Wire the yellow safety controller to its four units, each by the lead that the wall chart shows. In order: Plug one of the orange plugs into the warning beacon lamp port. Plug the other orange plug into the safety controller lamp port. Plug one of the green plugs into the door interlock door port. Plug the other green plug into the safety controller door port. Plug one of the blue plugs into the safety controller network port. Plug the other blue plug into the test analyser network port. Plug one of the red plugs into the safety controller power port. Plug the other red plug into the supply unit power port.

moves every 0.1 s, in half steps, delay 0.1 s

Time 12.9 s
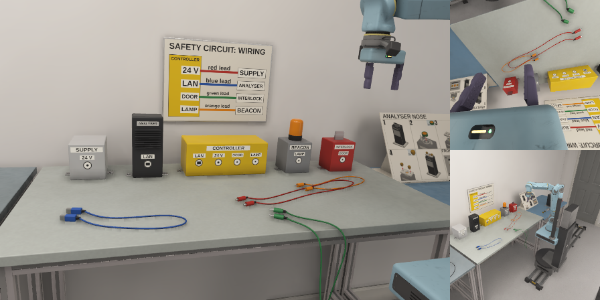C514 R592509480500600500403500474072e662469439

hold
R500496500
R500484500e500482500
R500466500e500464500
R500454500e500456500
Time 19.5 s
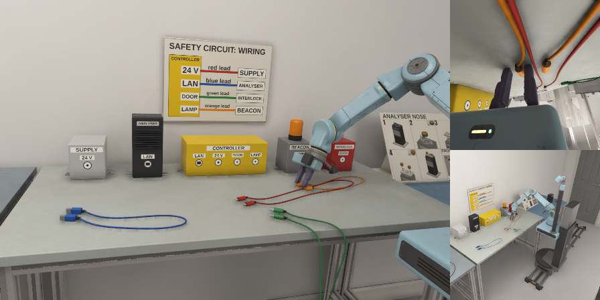C514 R571597535463590476554500416022e646499519

hold
R500500500500500500478
hold
hold
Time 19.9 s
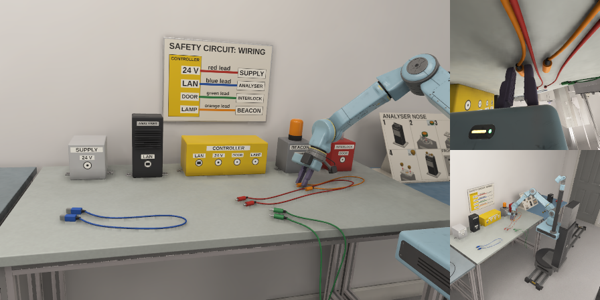C514 R571597535463590476554500416012e646499519

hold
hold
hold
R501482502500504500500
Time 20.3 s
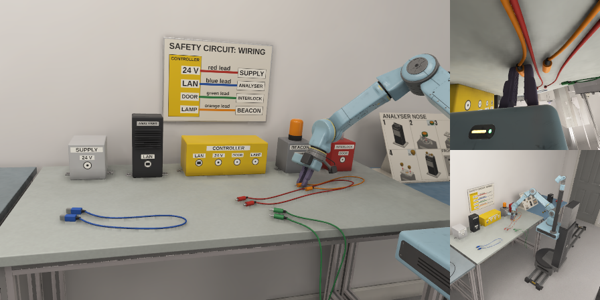C514 R571597535463590476554500416011e646499519

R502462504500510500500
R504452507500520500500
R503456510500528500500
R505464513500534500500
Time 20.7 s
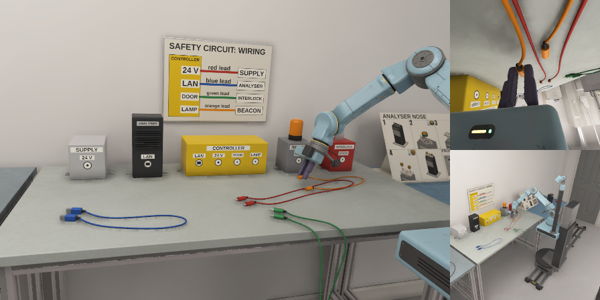C514 R571589536461590480545500411012e648494516

R506474515500536500500
R504482516500538500500
R504484516502538499500
R505484513502538499500
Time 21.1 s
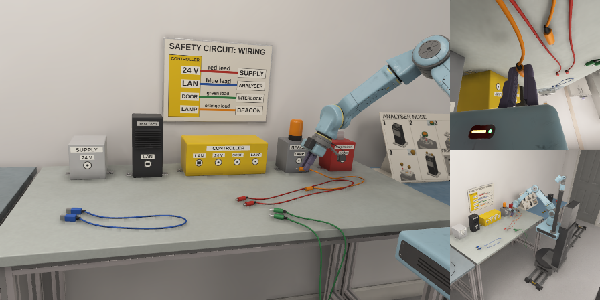C514 R572584539457590492518500402012e648486511

R505486513500538500500
R507486514500538500500
R506488515500538500500
R506488515500538500500
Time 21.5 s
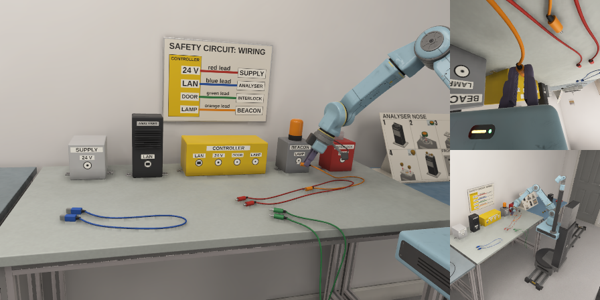C514 R574580543456590504490500400011e646480505

R506488515500538500500
R507488514500538500500
R507488514501538497500
R508490516501538497500
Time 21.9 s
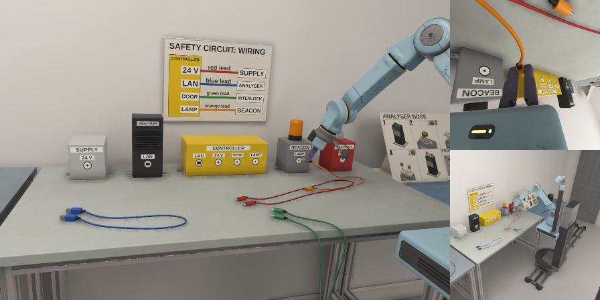C514 R575578546459590516462500407011e641476499

R506490515500538500500
R508490516500538500500
R506490517500538500500
R505490518502538499500
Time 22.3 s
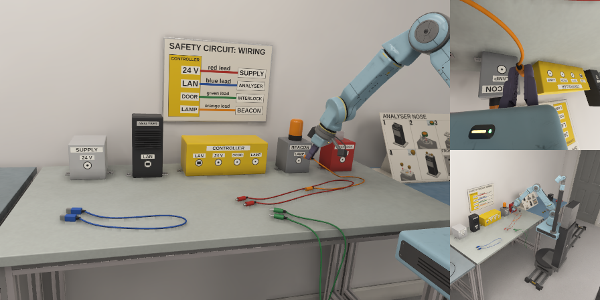C514 R577576549466590527437500422011e634473491

R507492519502538499500
R505492518500538500500
R506494520500538500500
R503496523499538498500
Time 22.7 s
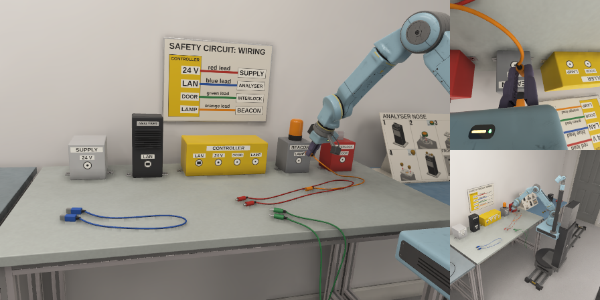C514 R578574553475590536417500444011e625473484

R501498524499536498500
R501500524500532500500
R500502522502526499500
R498502519502518499500
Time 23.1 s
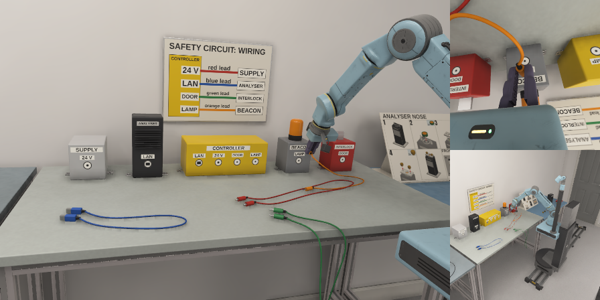C514 R578573558485590541406500466011e615476479

R497504513500510500500
R499502507
R499500503500502500500
R500500500
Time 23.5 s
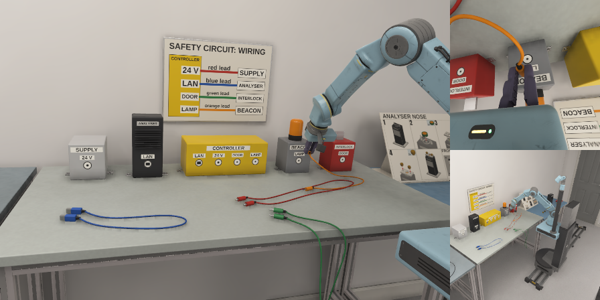C514 R578574561488590542404500473011e611479478

hold
hold
hold
R498516501497500499500
R496532502
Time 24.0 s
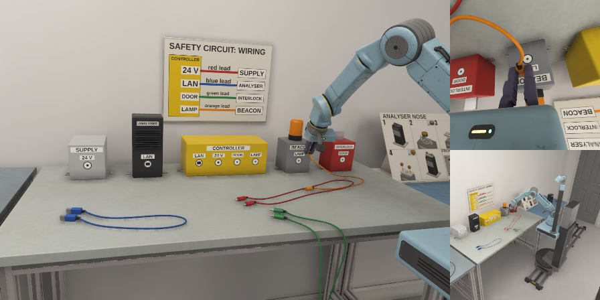C514 R578574561488590542404500473011e610479478

R493546504496500500500
R492548502496500500500
R493538508497500499500
R494524514497500499500
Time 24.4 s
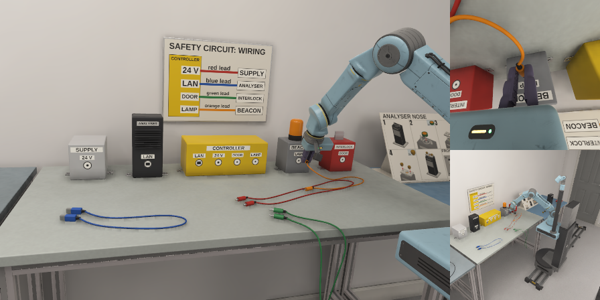C514 R577584561489591539404500473011e608485482

R495510516
R495504516
R496500513
R497500513
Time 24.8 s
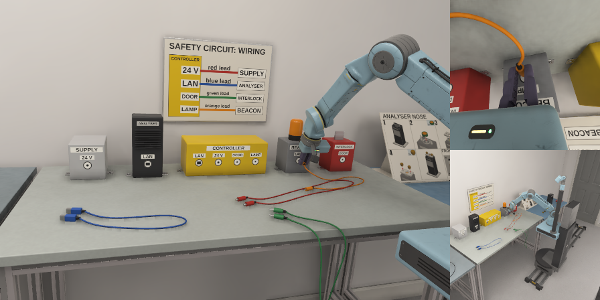C514 R575586565489592539404500473011e607488486

R497500511
R497500511
hold
hold
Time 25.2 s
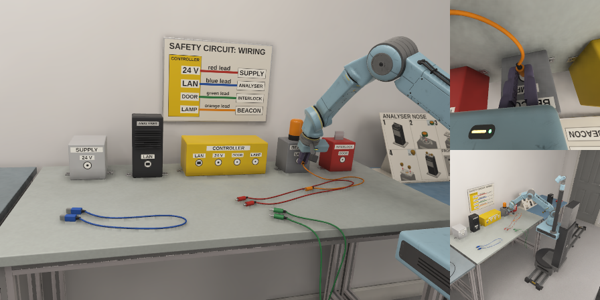C514 R575586566489592539404500473011e607490487

hold
R497500508
R497500513
R498502514
R498502514
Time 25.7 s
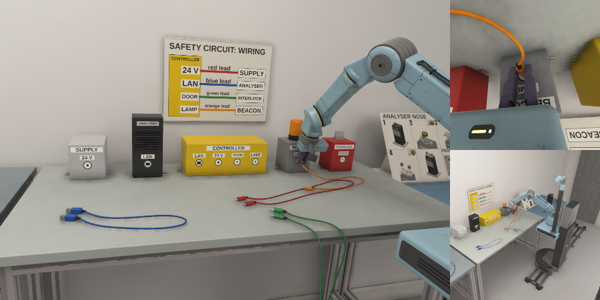C514 R575586567489592538404500473011e607490487

R497502517
R497502520
hold
hold
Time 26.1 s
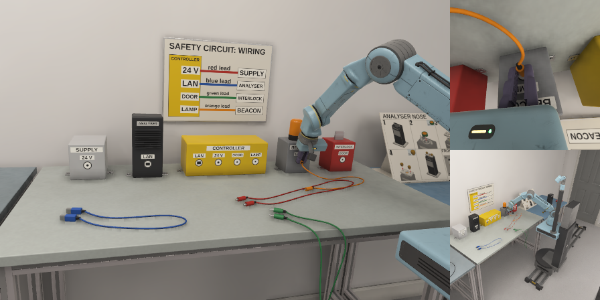C514 R574586569489592538404500473011e607491488

hold
R500502509
R500502504
R501502502
R501502497
hold
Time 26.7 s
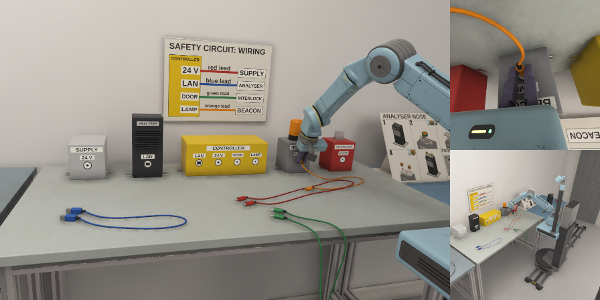C514 R574586569489592538404500473011e607491488

hold
hold
R499500498499502498514
hold
R499500498500500500500
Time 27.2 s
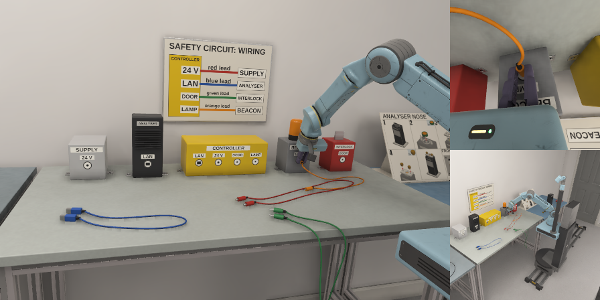C514 R574586569490592539403500474015e607491488

hold
hold
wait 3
R498484492500496500500
R498468483500490500500
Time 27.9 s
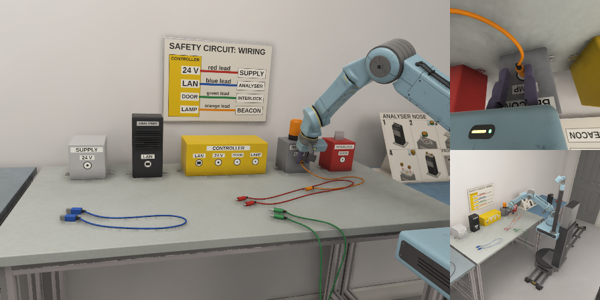C514 R574586569489592539404500474026e606491488

R500464473500480500500
R502472470500472500500
R504478469501466502500
R506482468501462502500
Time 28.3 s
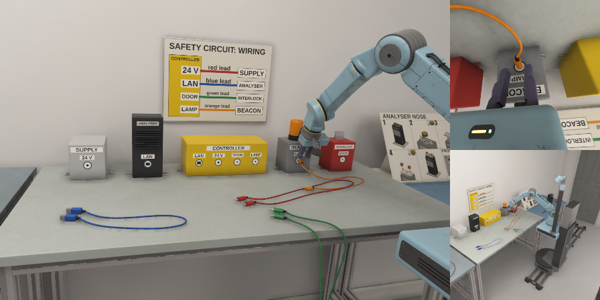C514 R574579563484592537408500461026e612484486

R506486468500462500500
R503490467500462500500
R501494468501462502500
R502496470501462502500
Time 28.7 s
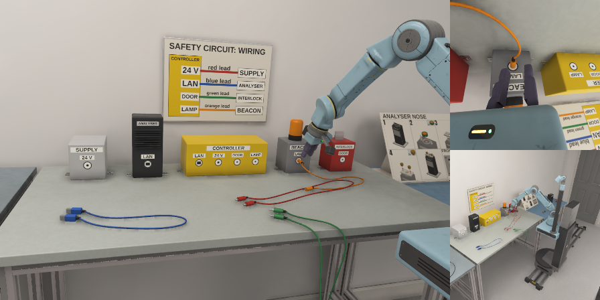C514 R575576556474591532423500436026e623476488

R502498470500462500500
R501500468500462500500
R501502468501462502500
R500502469499462503500
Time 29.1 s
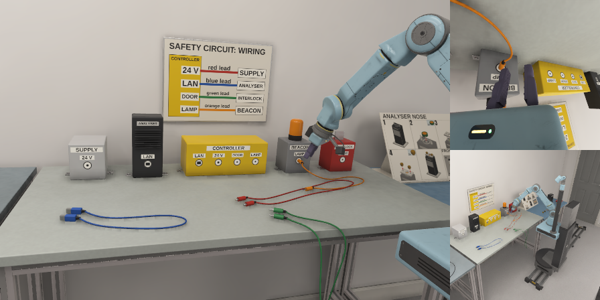C514 R575576549466591523444501417026e633474492

R501502470498462501500
R501506470500462500500
R500506469500462500500
R501506470498462501500e525506519
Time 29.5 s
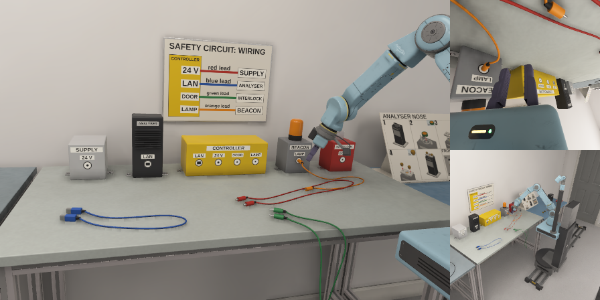C514 R575576543460591513471500404026e641474497

R501506470499462503500e525508519
R500506469501462502500e526510520
R501506468500462500500e524512521
R502508470498462501500e520514521
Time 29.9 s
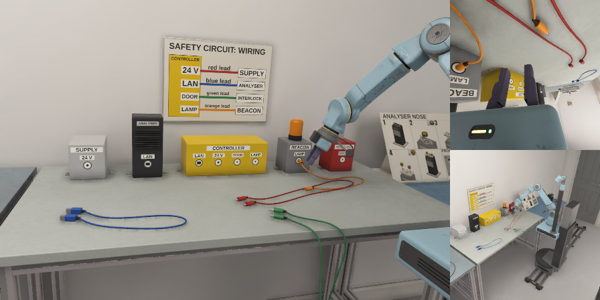C514 R575578536457590501499500400026e647476501

R502510470498460501500
R502510472498462501500
R500512473498464501500
R502516474501464502500
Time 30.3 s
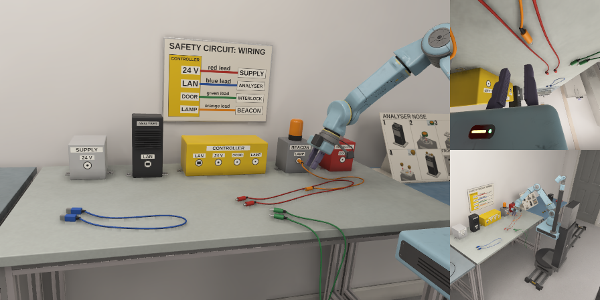C514 R576579530458590489525500403026e650479505

R502520479501468502500
R502522486498474501500
R501520493498482501500
R501516497500490500500
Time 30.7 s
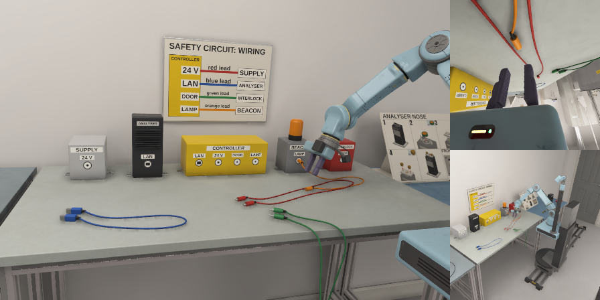C514 R576584525462590478550500414026e651484510

R502510499
R500504500500498500500
hold
hold
